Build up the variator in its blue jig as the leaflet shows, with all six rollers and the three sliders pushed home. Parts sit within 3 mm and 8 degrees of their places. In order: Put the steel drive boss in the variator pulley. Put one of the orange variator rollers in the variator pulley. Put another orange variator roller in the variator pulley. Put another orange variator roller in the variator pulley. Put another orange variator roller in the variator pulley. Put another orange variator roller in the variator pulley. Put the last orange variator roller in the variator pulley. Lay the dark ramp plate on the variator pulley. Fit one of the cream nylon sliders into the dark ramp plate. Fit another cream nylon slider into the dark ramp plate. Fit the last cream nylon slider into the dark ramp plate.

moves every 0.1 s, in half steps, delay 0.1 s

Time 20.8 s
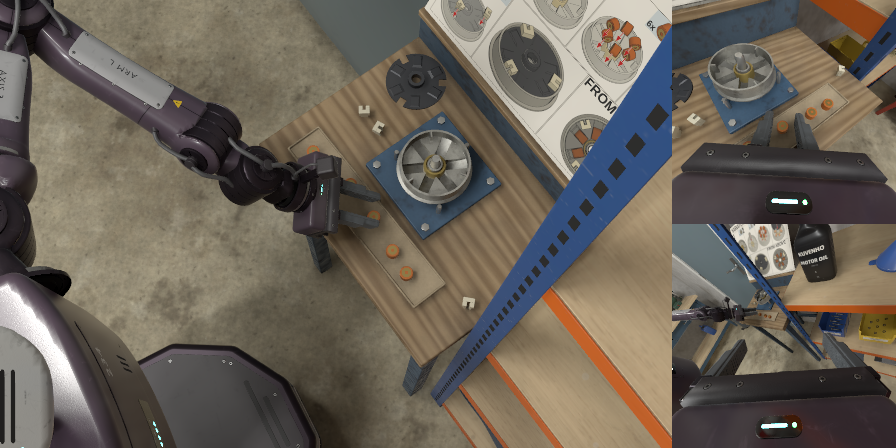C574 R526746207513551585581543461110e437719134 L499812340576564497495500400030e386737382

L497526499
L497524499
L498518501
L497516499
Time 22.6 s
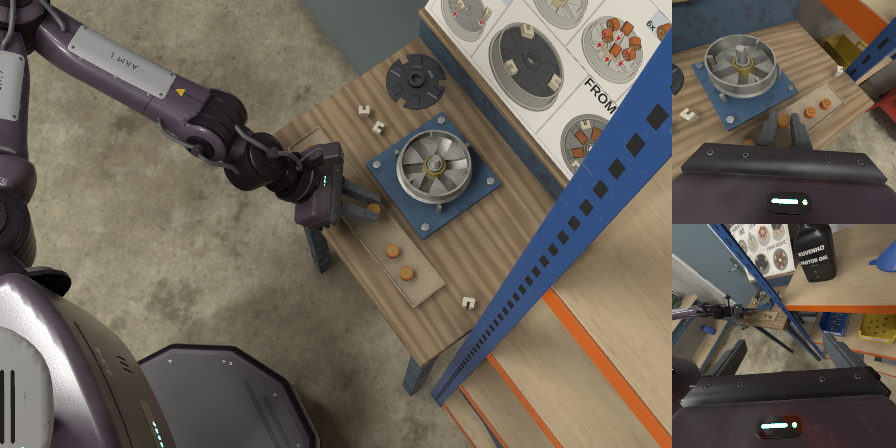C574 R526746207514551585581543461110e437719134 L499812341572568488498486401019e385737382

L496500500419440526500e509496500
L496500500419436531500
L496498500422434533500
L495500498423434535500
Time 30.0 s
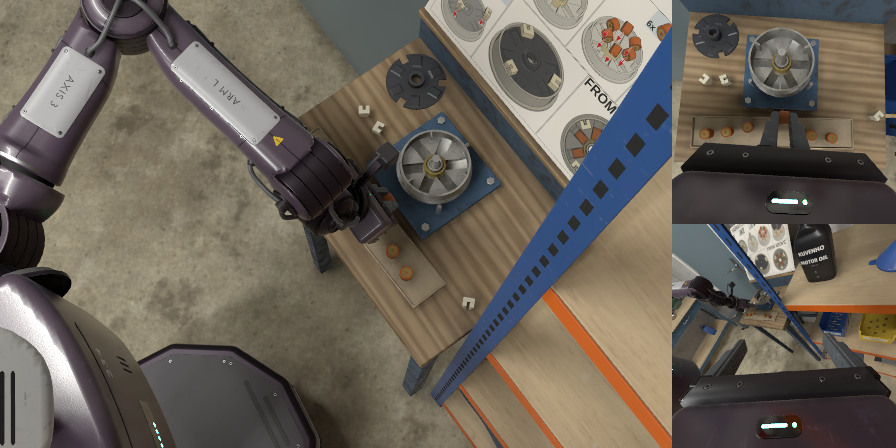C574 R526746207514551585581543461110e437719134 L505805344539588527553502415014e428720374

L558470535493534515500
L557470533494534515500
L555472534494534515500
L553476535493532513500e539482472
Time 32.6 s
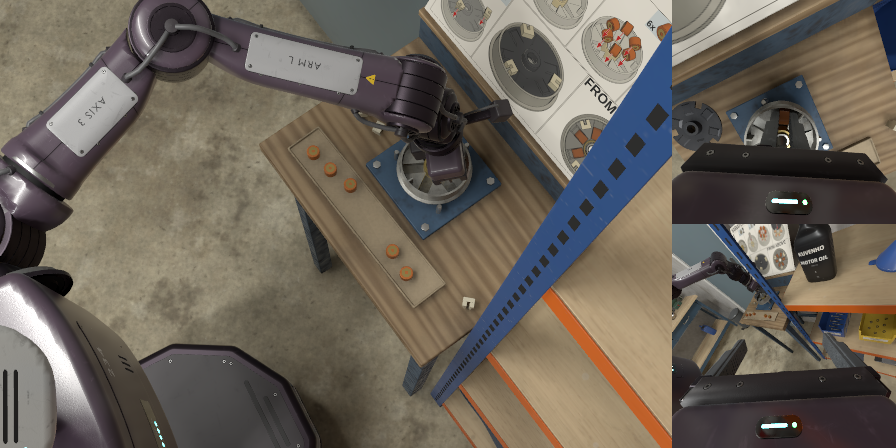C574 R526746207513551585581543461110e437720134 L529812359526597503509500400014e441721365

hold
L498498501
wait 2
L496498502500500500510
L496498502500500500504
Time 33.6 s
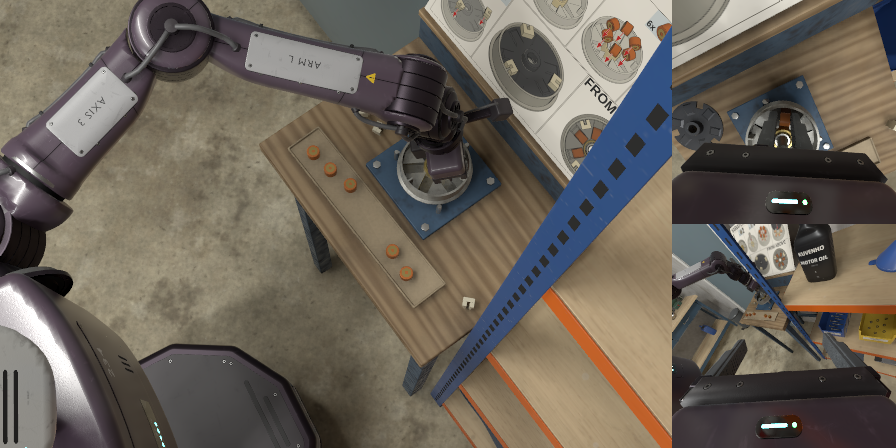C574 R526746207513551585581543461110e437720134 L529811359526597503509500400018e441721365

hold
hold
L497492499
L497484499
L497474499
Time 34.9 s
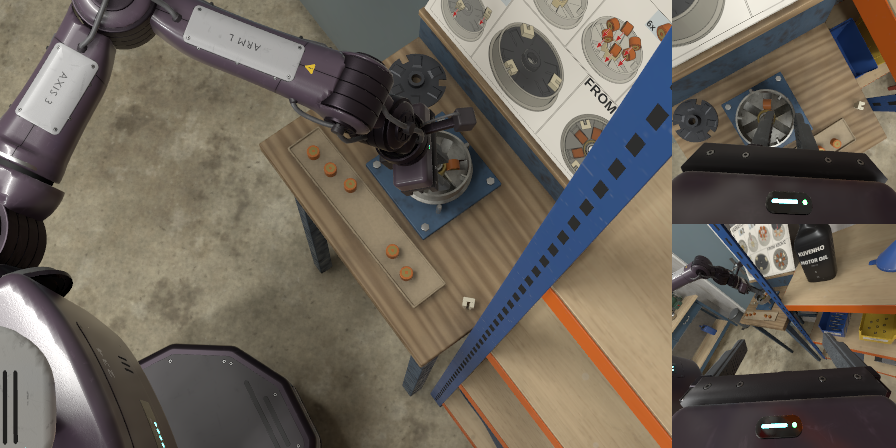C574 R526746207513551585582543461110e437720134 L522800349544590499500499400029e424718376

L456522444499514469500e438530525
L456520444499514469500e439526517
L456520444497512470500
L458520452497512474500
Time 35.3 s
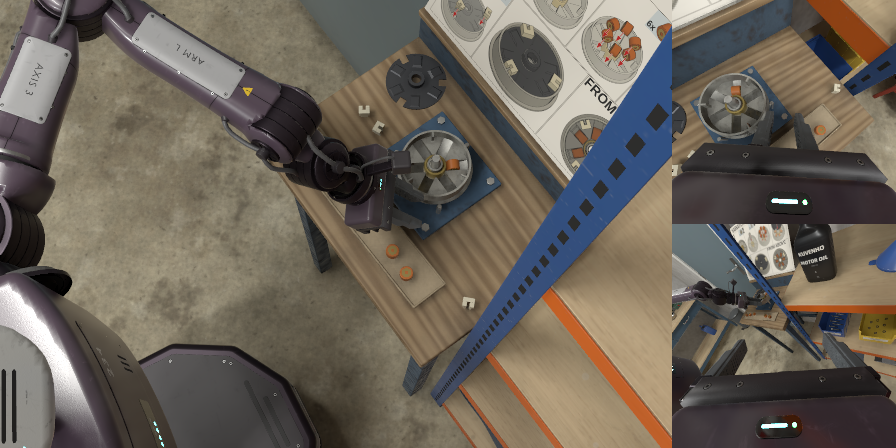C574 R526746207513551585581543461110e437719134 L513805336564577492489499401029e409725381

L466518464497510479500
L479520478499506485500
L489522488500502491500
L494514494
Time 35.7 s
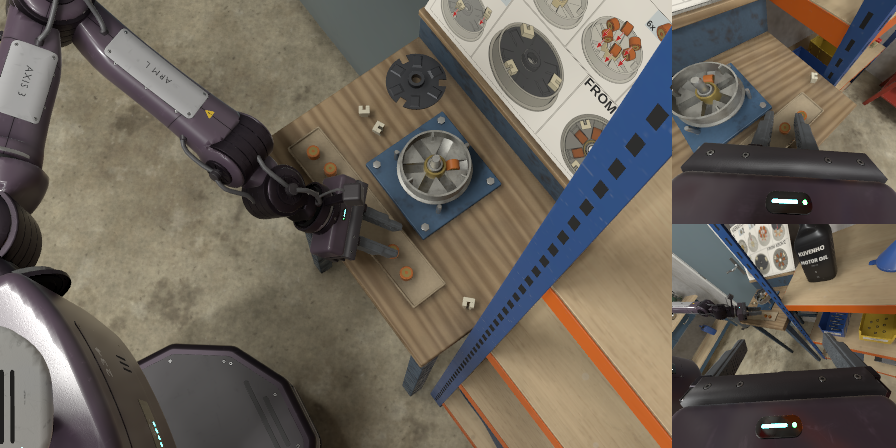C574 R526746207513551585581543461110e437719134 L506810328574566487483500401029e401731383

L497504499
hold
hold
hold
L498514501
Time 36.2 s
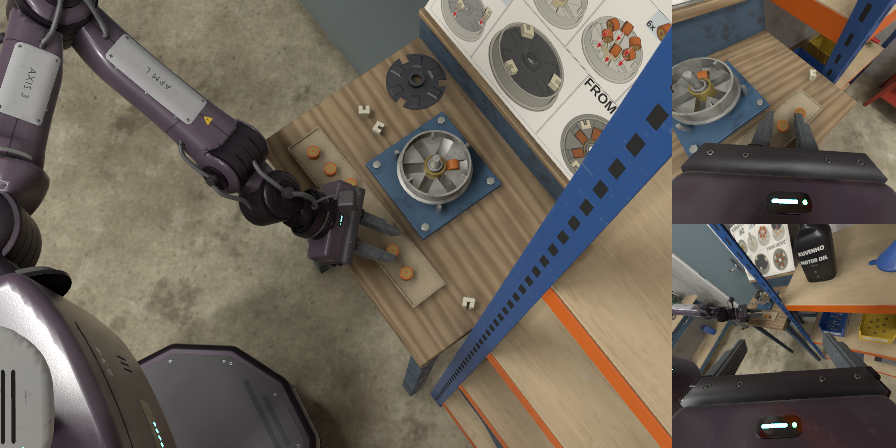C574 R526746207513551585581543461110e437719134 L506811327575564487483500402029e401733382

L500526500
L500526500
L498520501499502498500
L496514500
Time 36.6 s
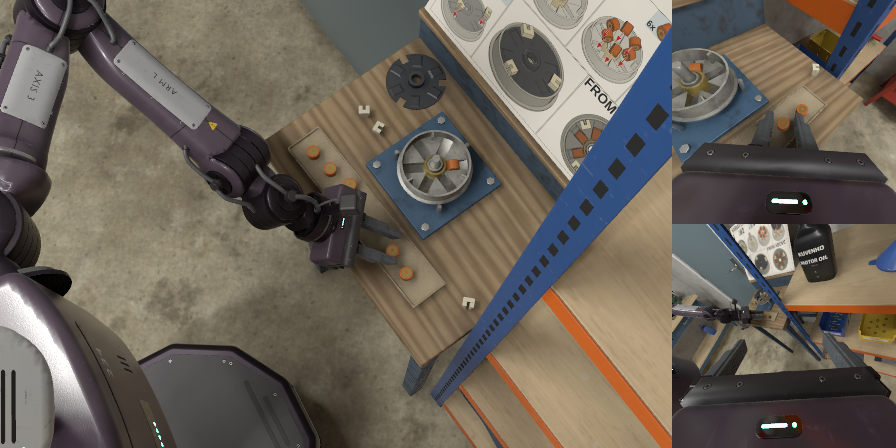C574 R526746207514551585581543461110e437719134 L506816327575564487482500402029e402735382

L496512500500500500480
L498508501
L498504501
hold
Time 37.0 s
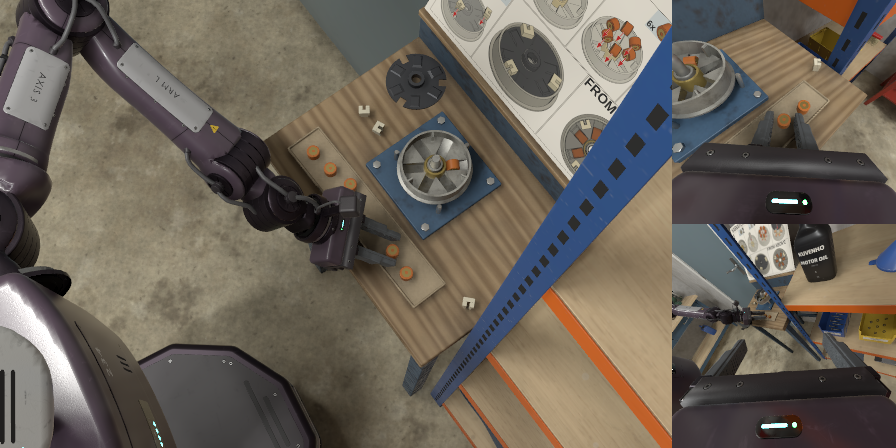C574 R526746207514551585581543461110e437719134 L506819327575564486482500402027e403736382

hold
hold
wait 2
L497484504
L497468506
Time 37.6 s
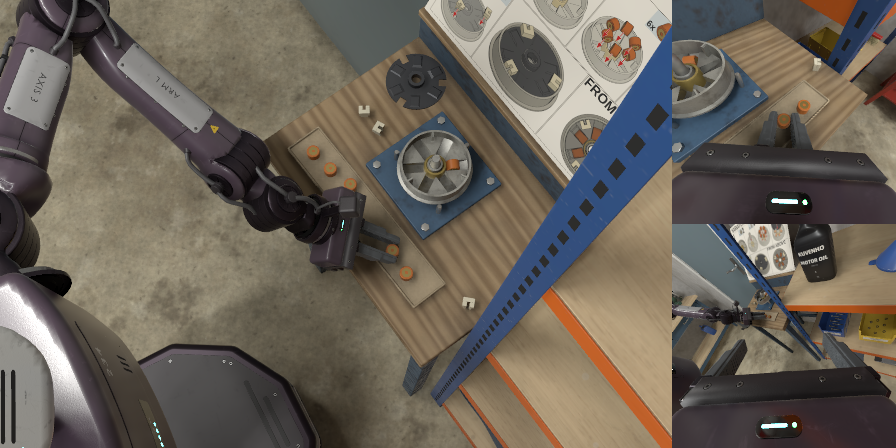C574 R526746207513551585581543461110e437719134 L506819327575564486482500402019e403736382

L497462511
L497466515494496501500
L497478511466476512500e492484502
L496494505435454522500
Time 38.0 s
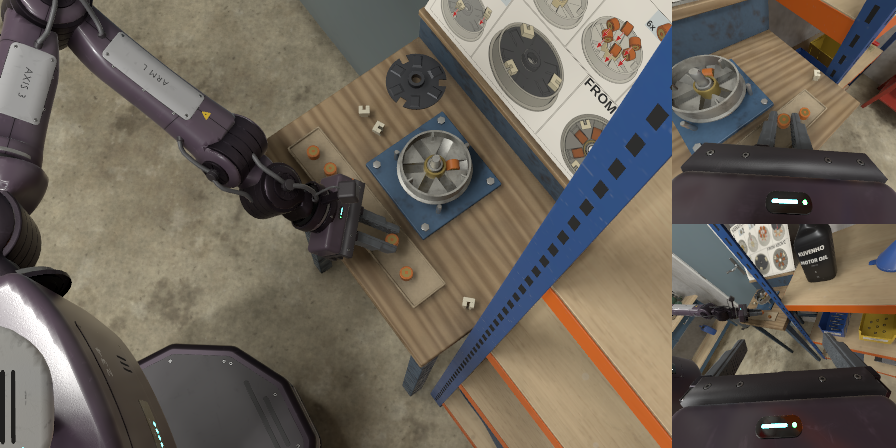C574 R526746207513551585581543461110e437719134 L505811330575565485486494401019e399733383

L496500502424444528500
L494502501421442531500
L495500503423440535500
L495500503426440536500
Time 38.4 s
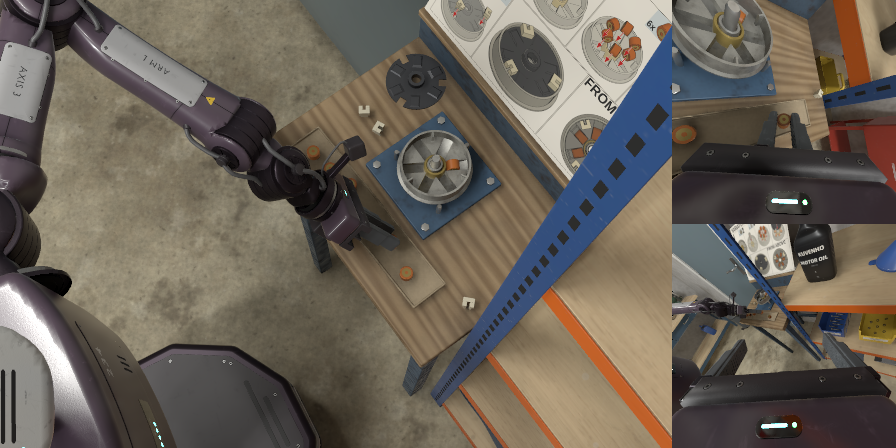C574 R526746207513551585581543461110e437719134 L505812330568569477532443425019e398733383

L496500500429440537500
L496500500431438540500e509500500
L494498501433436544500
L495498503435436544500
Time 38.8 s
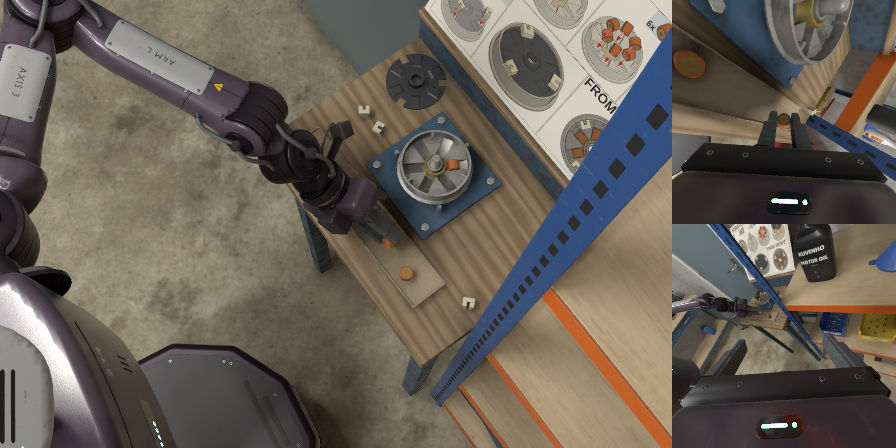C574 R526746207514551585581543461110e437719134 L504812330560573468574434487019e398735383

L495500503437434548500
L494500501438434550500
L496500500443434550500
L494502501449438548500
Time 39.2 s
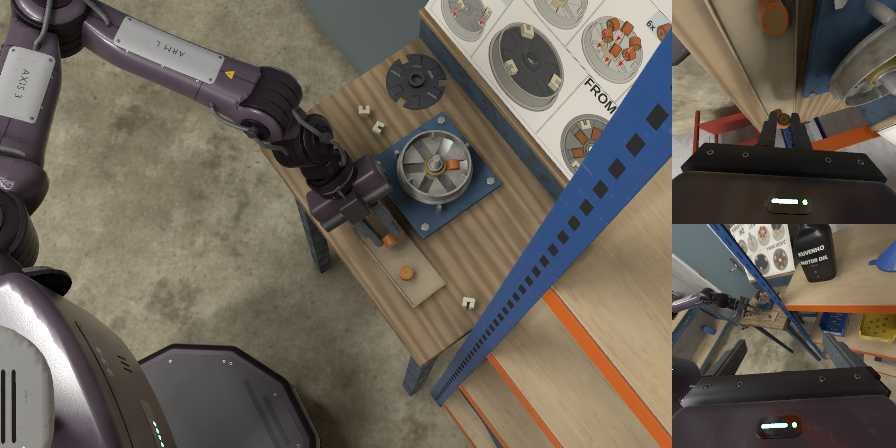C574 R526746207514551585581543461110e437719134 L503812331551576460581473552019e400737382

L495514503469462531500e512504498
L497528504488488511500
L498528505
L497524504
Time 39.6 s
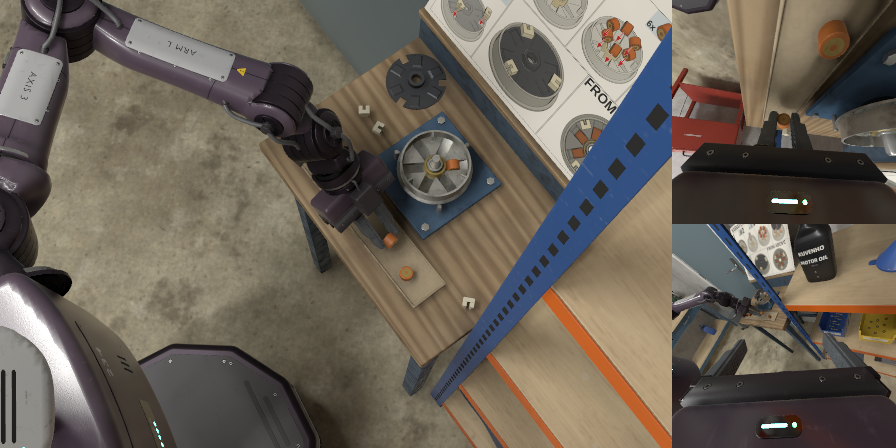C574 R526746207514551585581543461110e437719134 L503816331546577455569501572019e402738382

L496518502
L497514499502500499510
L498506501500498500507
L498500501
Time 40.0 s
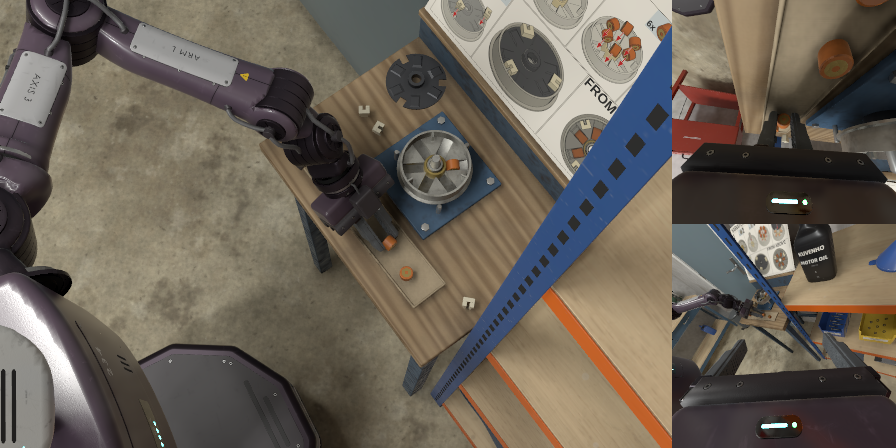C574 R526746207514551585581543461110e437719134 L503820331546577456569500572019e403740381

hold
hold
hold
L498496501502500499500
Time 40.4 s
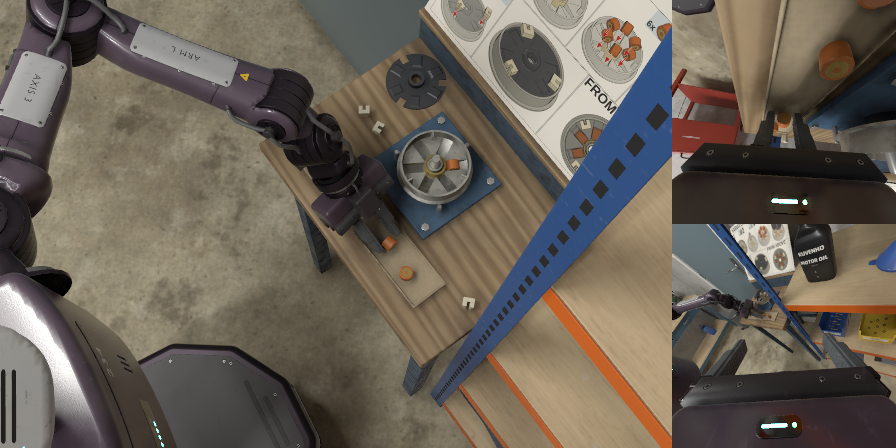C574 R526746207514551585581543461110e437719134 L503820331546577456569500573026e403740381

L497486499504498500500
L499476498509496500500
L500476496514494501500
L500482496518490504500
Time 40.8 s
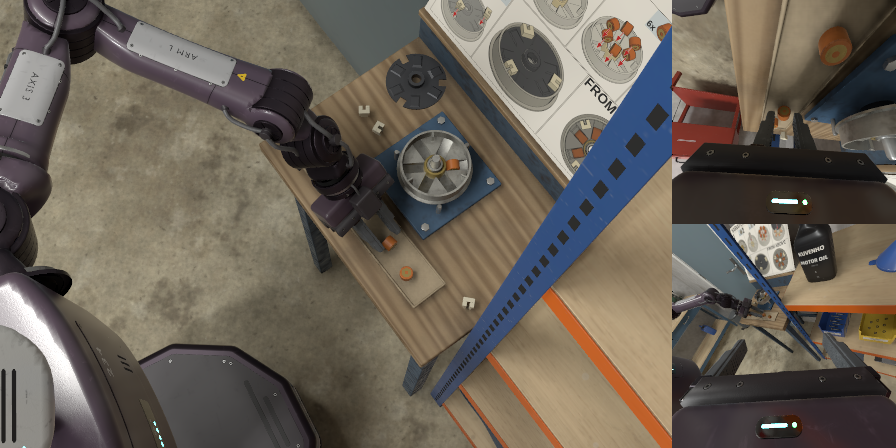C574 R526746207513551585581543461110e437719134 L503817331547579461567497574026e402739382

L502486495520490503500
L502490495521496500500
L499494498535526492500
L497498499549558485500
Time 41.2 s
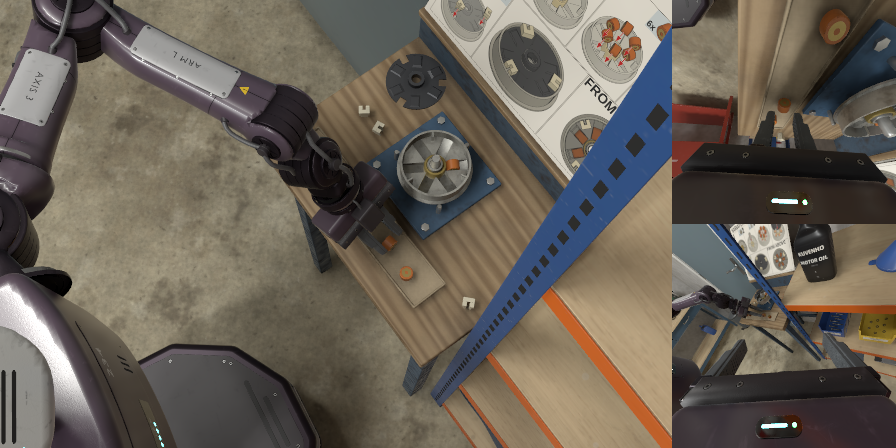C574 R526746207514551585581543461110e437719134 L504814330548585476565484574026e406737381

L497500499555570484500e526476497
L498500501556572485500
L500500500557574487500
L497500499557574492500
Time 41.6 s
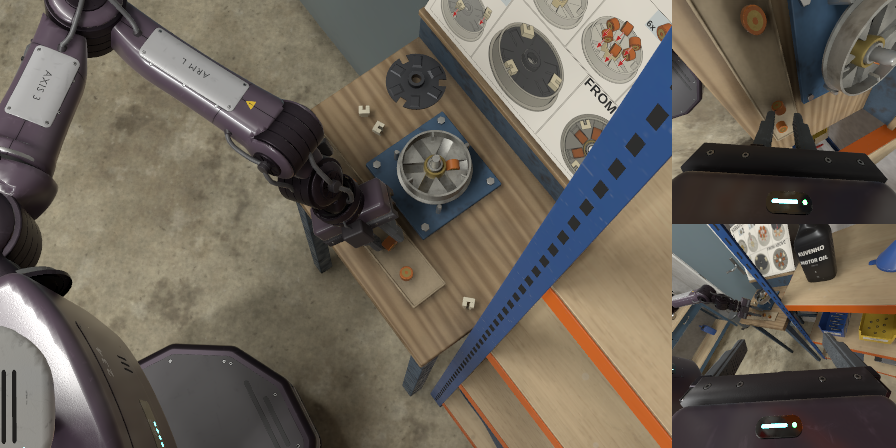C574 R526746207513551585581543461110e437720134 L504814330547587487588455518026e411733380

L498500501556574494500
L498498501555574497500e536474487
L498498501555574500500
L498498501553568501500e543468483
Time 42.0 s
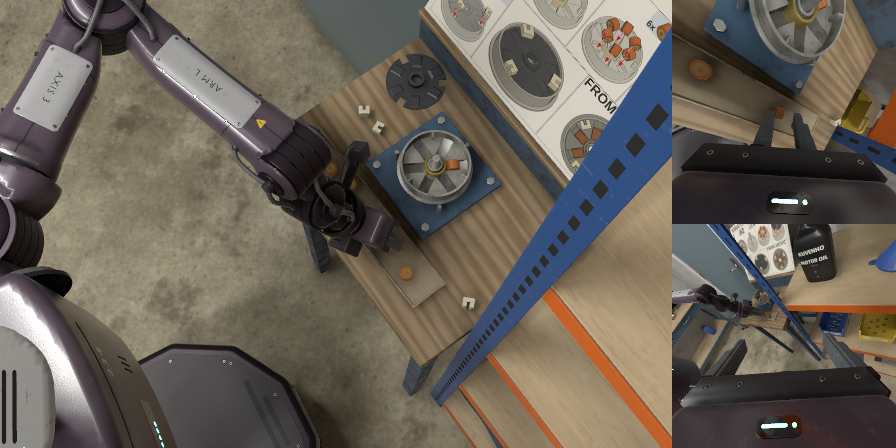C574 R526746207513551585581543461110e437720134 L504814330546589499576460449026e418728378

L496498502543536504500
L496494502535502506500
L498492501530486504500
L499492503527484503500
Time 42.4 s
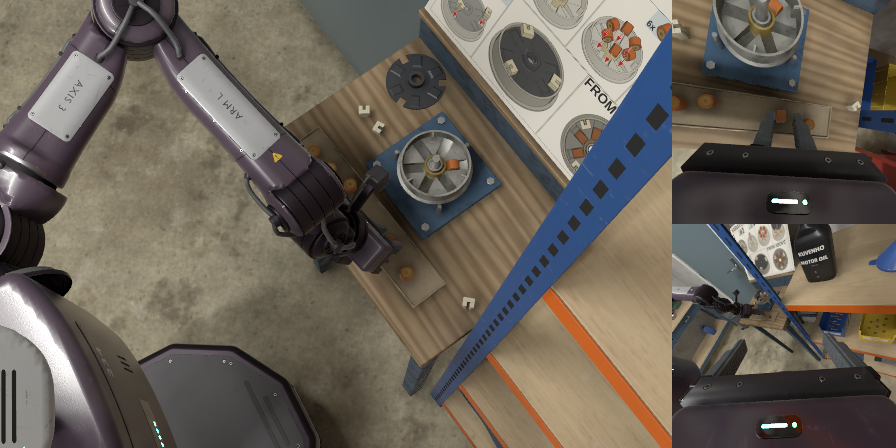C574 R526746207514551585581543461110e437720134 L504814330544589514563481425026e430723373

L498492501524486503500
L498492501520488503500e556482449
L496494502514492501500e540480460
L496496502510496501500e524484473
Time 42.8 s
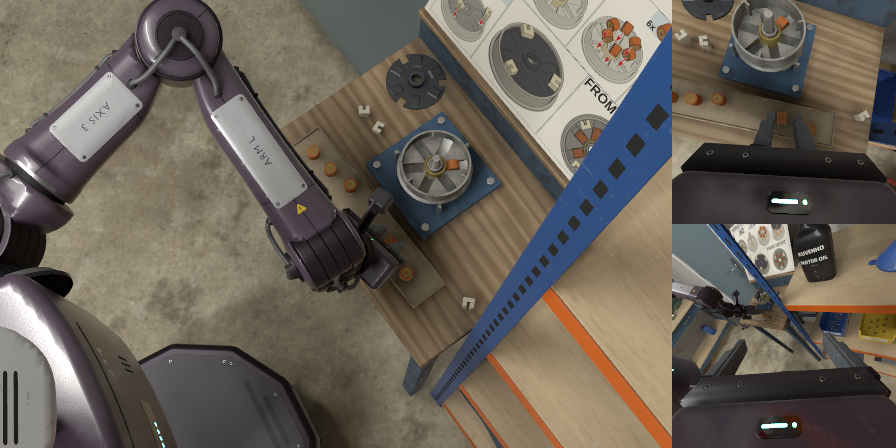C574 R526746207513551585581543461110e437720134 L504812330539585536571497430026e443720363

hold
L496498502502498499500
hold
hold
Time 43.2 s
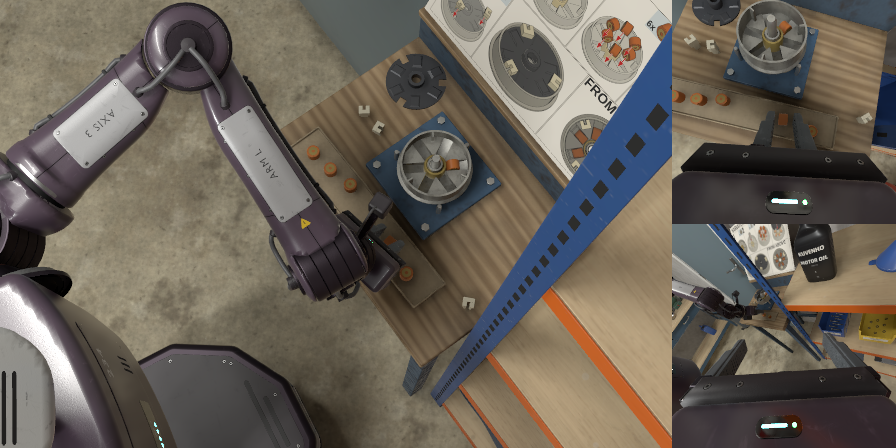C574 R526746207514551585581543461110e437719134 L504812330538584539572500431026e446718359

hold
L498512501498504501500
L498524501498506501500
L497524504
L496518502
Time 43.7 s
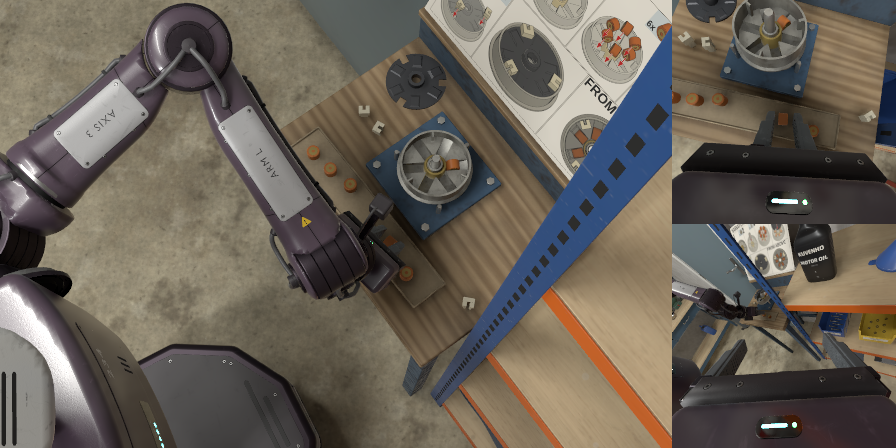C574 R526746207514551585581543461110e437719134 L504815330538584538571500429026e446719360

L498514501
L497512499500500500481
L497508499
L498504501
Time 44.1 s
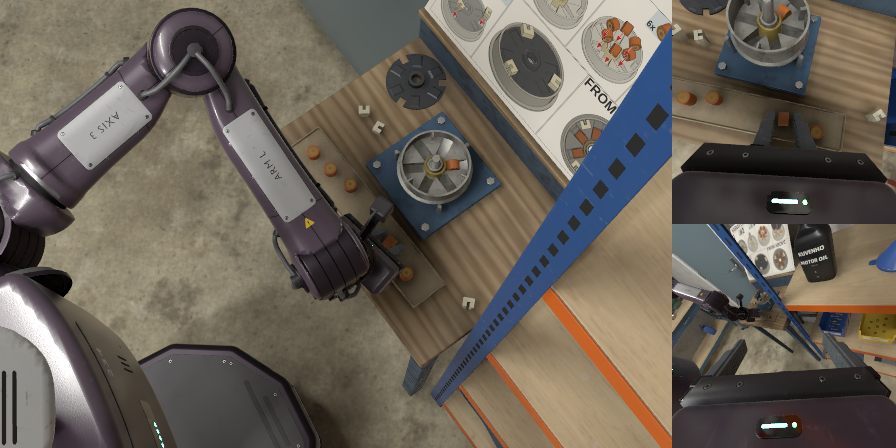C574 R526746207513551585581543461110e437719134 L504819330538584538571500429026e447722359

hold
hold
hold
hold
hold
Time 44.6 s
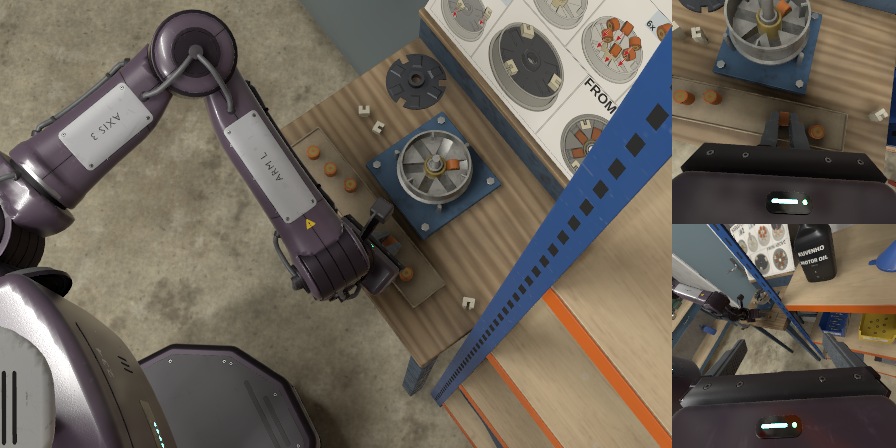C574 R526746207513551585581543461110e437719134 L504819331538584538571500429014e447722359

L497472504500502500500
L500446509499506503500
L505442522497516506500
L509452534495526512500
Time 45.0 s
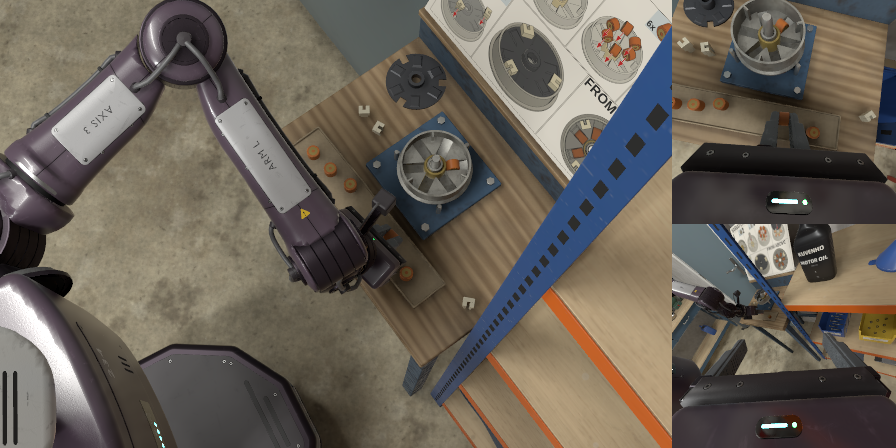C574 R526746207513551585581543461110e437719134 L505812332538585536568501426014e445719361

L512464539493528515500
L515474540493528515500e458478527
L514478538492530514500e462484523
L512480539492530514500e468488517
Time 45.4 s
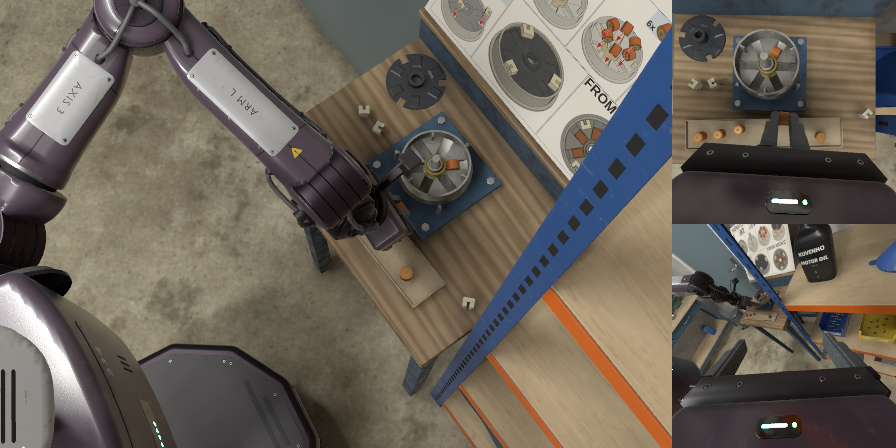C574 R526746207514551585581543461110e437719134 L508805340535591523550503413014e434713369

L510478540494530515500
L510478540494530515500
L512478539492530514500
L510482540492528514500
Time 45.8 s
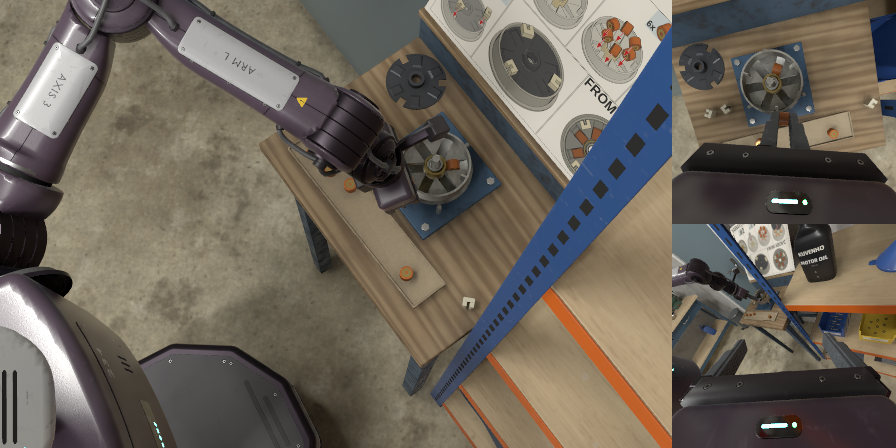C574 R526746207514551585581543461110e437720134 L511800349528595511528503404014e428710372

L508494536495524512500
L507506530496520509500
L504518520498512505500
L500524512499506503500
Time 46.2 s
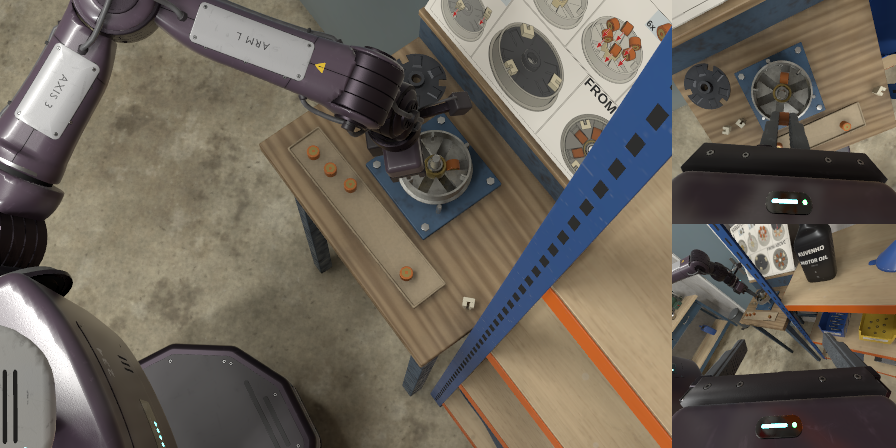C574 R526746207514551585581543461110e437720134 L514800356521598502511500401014e429709371

L498516505500502500500
hold
hold
hold
hold
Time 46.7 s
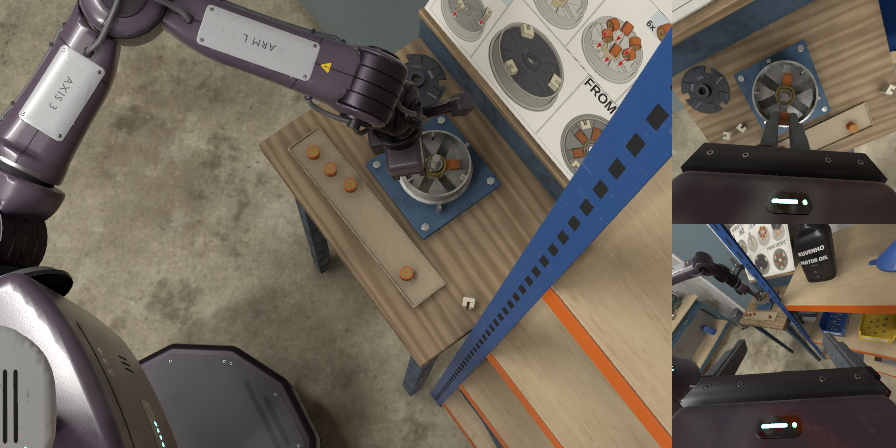C574 R526746207513551585581543461110e437720134 L514803357521598502510500400014e430711371

L498510501500504500500
L498520501500508500500
L498526501
L496524502
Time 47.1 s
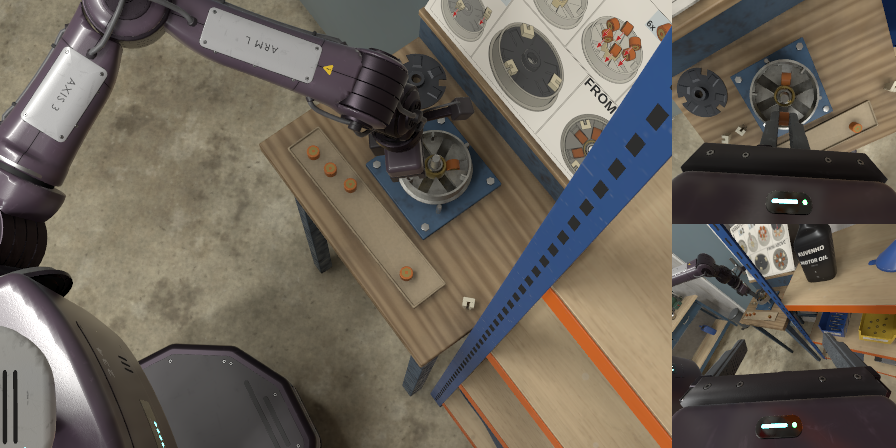C574 R526746207514551585581543461110e437720134 L514806357521598501506500400014e431712371

L496524502
L498520501
L497512499
hold
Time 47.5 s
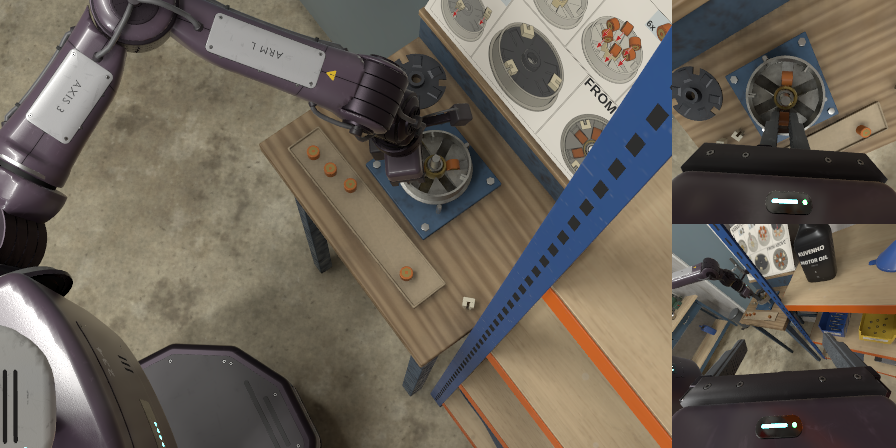C574 R526746207513551585581543461110e437720134 L514811358521598501506500400014e432715371

hold
hold
L496498502500500500510
L496498502500500500504
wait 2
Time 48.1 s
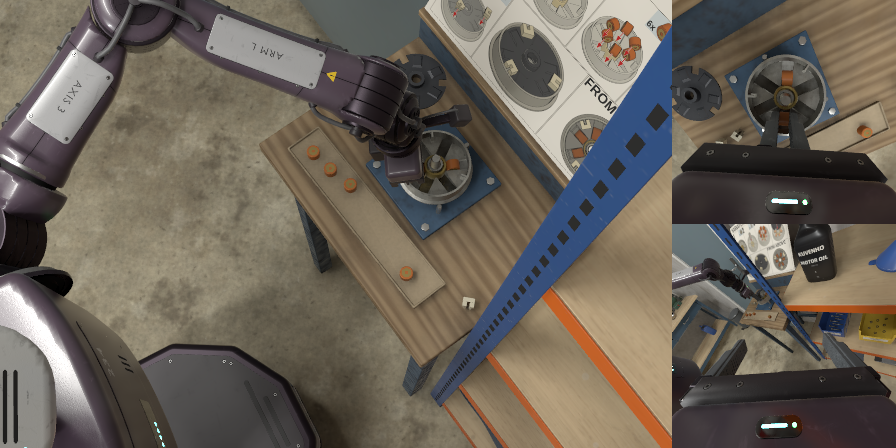C574 R526746207514551585581543461110e437720134 L514811358521598502506500400014e432715371

hold
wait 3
L497492499
L497484499
L497474499
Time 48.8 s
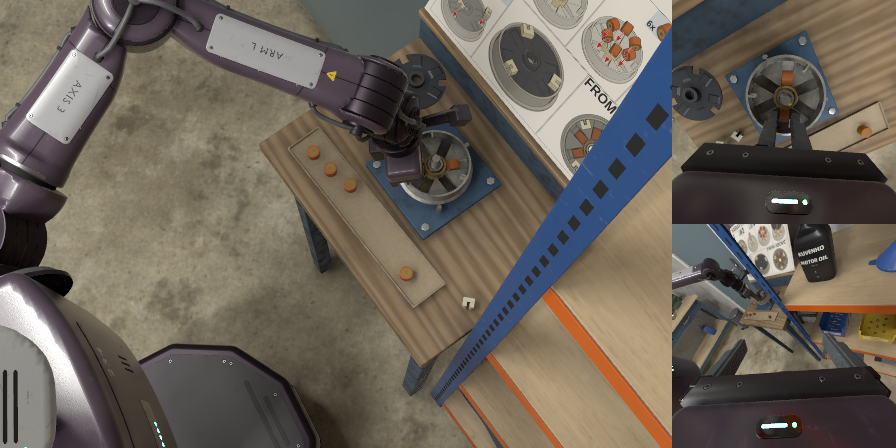C574 R526746207513551585581543461110e437720134 L514811358521598502506500400018e432715371

L496468497499500498500
L497462486498504492500
L496464472499508485511
L494484455498510476500e465498519
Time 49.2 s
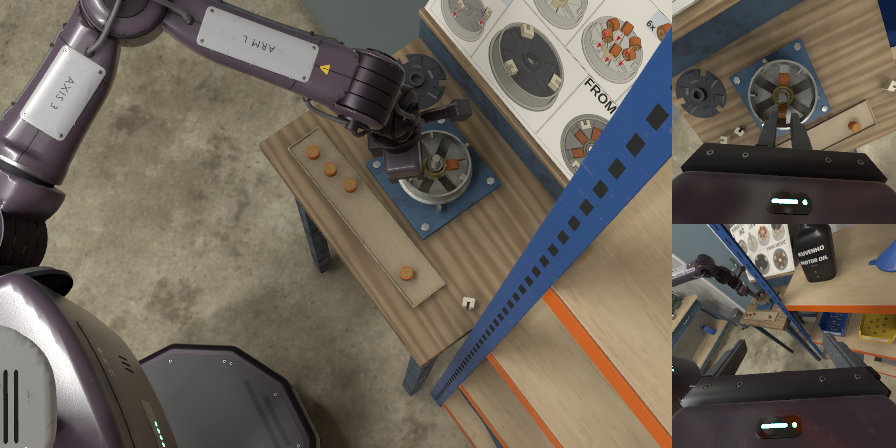C574 R526746207513551585581543461110e437720134 L514804356523597501505499400018e429712372

L492504443497514470500e461508521
L492512439494516469500e461518521
L492510436494514469500e463526520
L492510436496514468500
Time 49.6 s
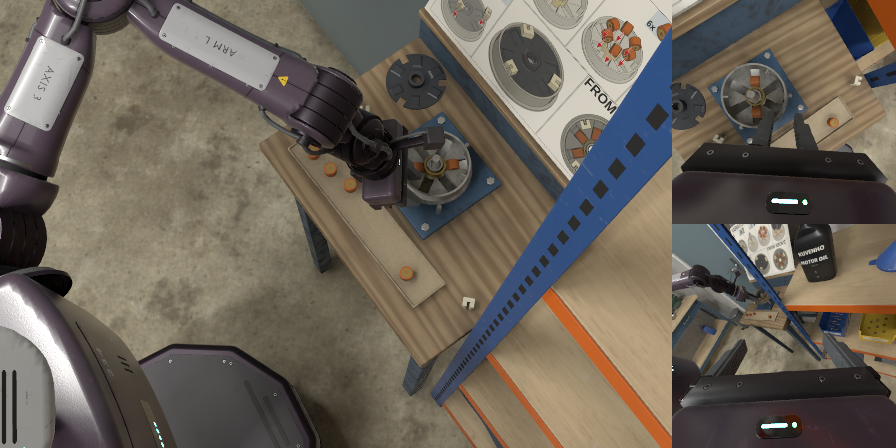C574 R526746207514551585581543461110e437720134 L513803344542590495495497400029e420713376

L492510436496516468500
L492510436496516468500
L491510437496514468500
L490510444495512471500
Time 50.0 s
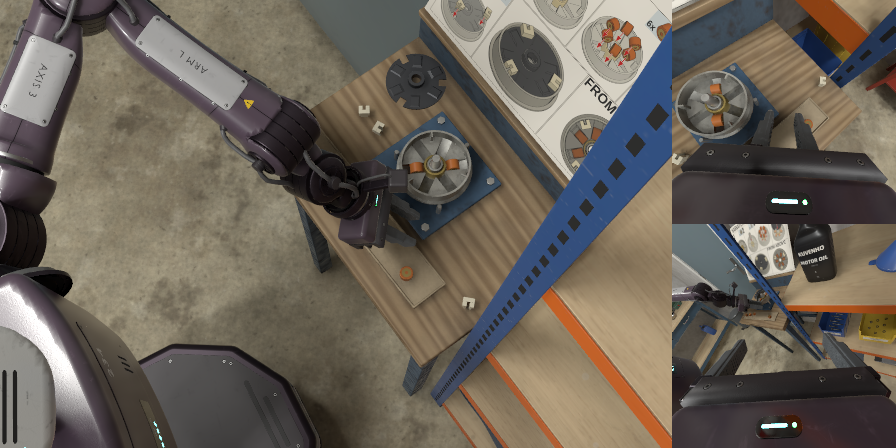C574 R526746207513551585581543461110e437720134 L512806330562577487483498402029e414720380

L491514455496510477500
L494520472499508485500
L496524484500504491500
L497516495
